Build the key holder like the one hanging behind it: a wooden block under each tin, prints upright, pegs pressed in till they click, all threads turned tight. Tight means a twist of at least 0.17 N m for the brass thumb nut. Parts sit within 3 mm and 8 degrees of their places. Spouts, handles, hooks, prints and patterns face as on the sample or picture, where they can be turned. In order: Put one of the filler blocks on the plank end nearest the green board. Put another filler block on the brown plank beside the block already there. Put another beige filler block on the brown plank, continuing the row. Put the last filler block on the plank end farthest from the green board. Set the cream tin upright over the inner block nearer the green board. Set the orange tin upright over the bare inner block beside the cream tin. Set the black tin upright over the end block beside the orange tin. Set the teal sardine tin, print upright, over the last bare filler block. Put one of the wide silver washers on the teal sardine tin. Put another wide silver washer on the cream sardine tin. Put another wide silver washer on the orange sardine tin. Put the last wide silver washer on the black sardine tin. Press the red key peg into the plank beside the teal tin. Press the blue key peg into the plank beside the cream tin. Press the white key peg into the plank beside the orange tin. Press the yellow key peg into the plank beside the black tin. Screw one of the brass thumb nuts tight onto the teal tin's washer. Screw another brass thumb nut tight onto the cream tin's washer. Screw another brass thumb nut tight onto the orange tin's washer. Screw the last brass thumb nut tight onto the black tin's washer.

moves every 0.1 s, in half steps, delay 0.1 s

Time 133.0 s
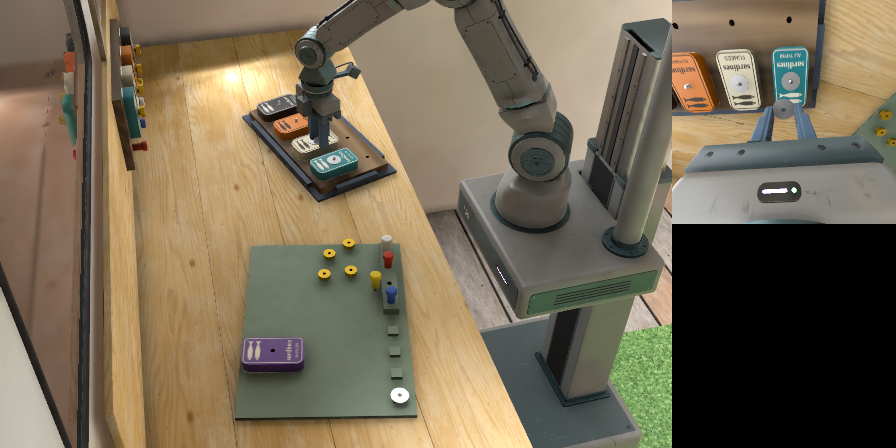C541 R484767628500600499555500416029e550657598

R476500611500504500500
R476500611500504500500
R476504605501504501500
R478508595501504501500
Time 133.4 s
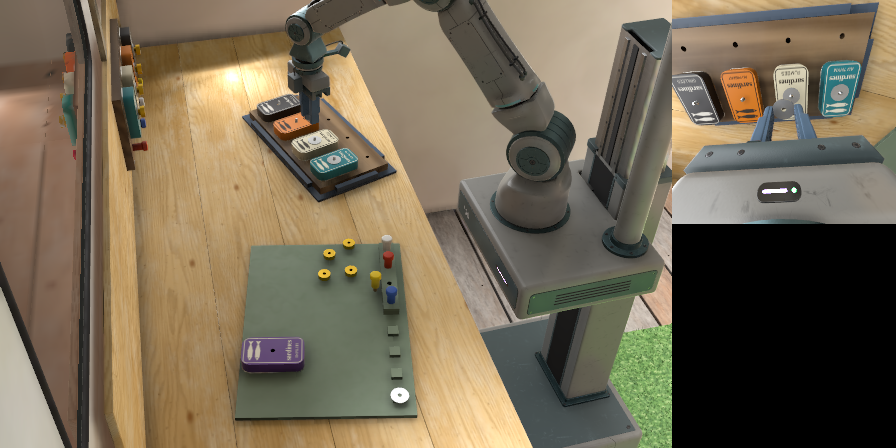C541 R478767651500600499552499415029e544665609

R484512571
R492514548
R499510523
R501504507
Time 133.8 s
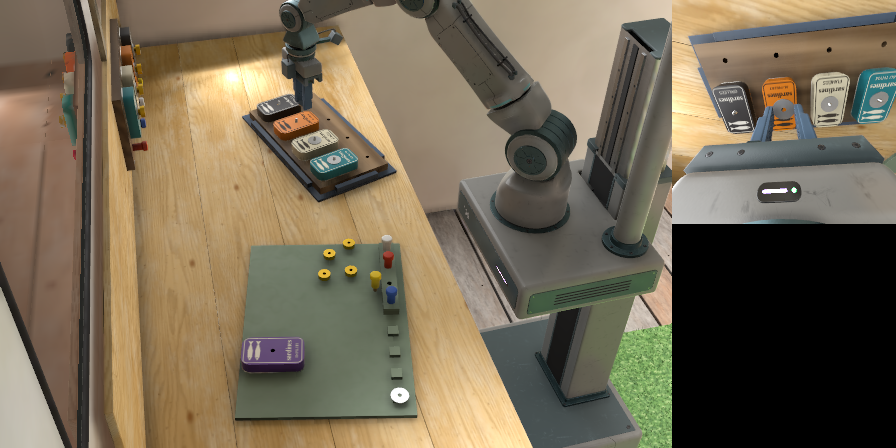C541 R475770664500600500551500414029e540671616

hold
R501502499
hold
hold
hold
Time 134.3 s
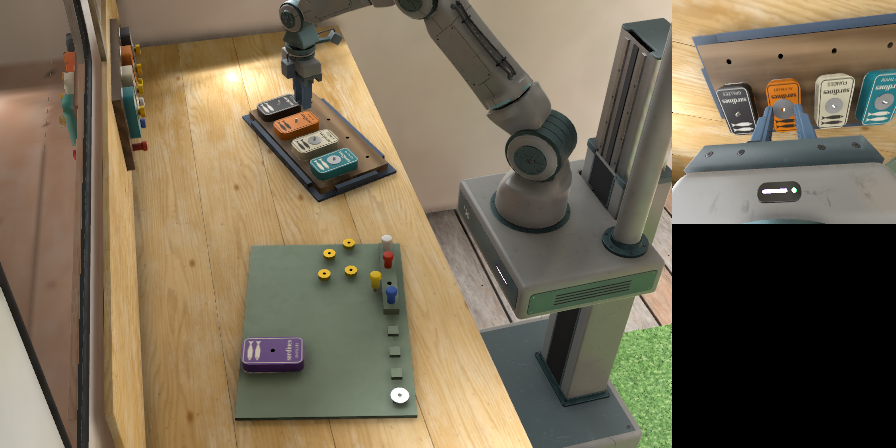C541 R475770664500600500551500414029e540671615

R490512492500500500497
R478524485
R474538483500500500497
R481540488500500500497
R492536494500500500497
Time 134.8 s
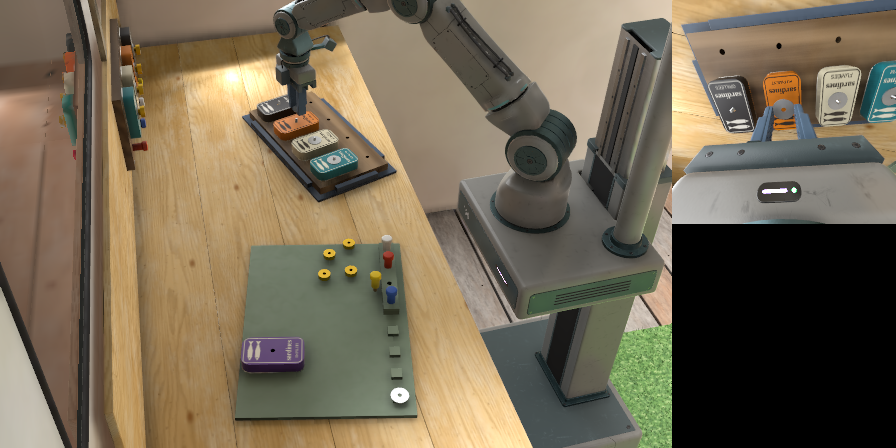C541 R470775662500600500551500414029e536675616

R497526497
R501520499500500500497
R503516500
hold
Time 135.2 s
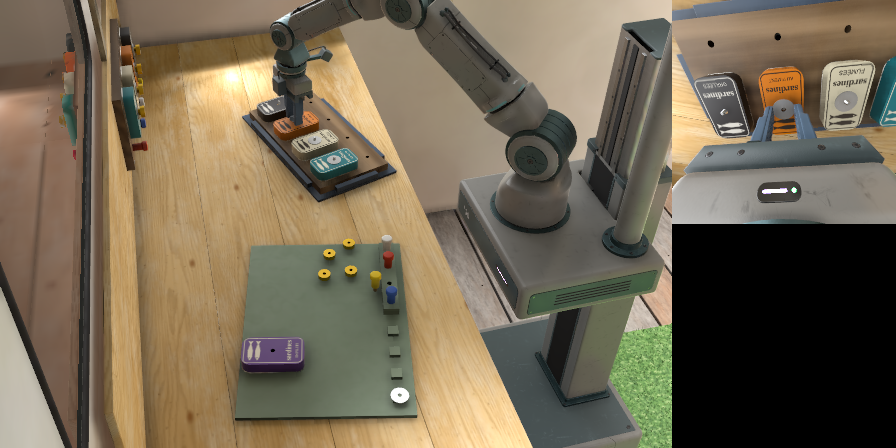C541 R469780661500600500551500414029e534677616

hold
R503504500
hold
R503504500500500500515
hold
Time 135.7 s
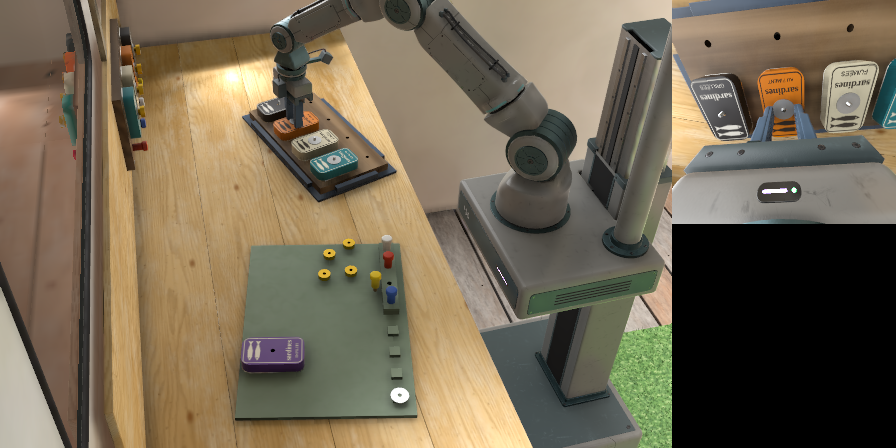C541 R469781661500600500551500414029e534677616

hold
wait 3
R501482501
R503462500
R506448489
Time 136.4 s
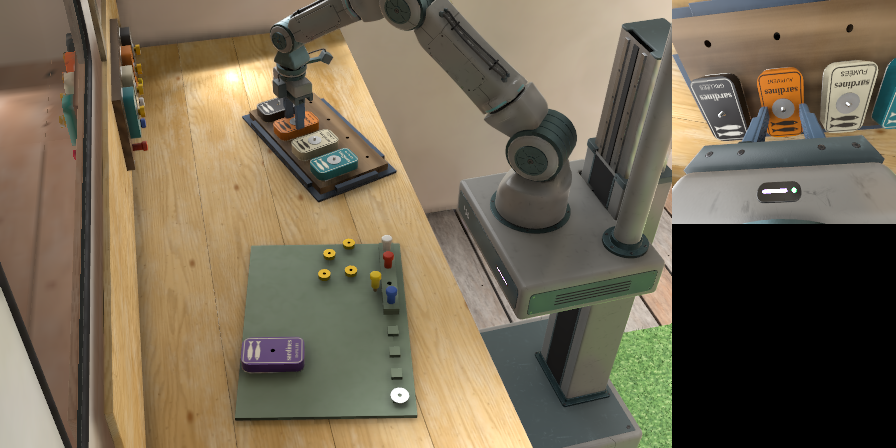C541 R469779661500600500551500414044e535676616

R511454471
R519466440
R526478412
R531488394
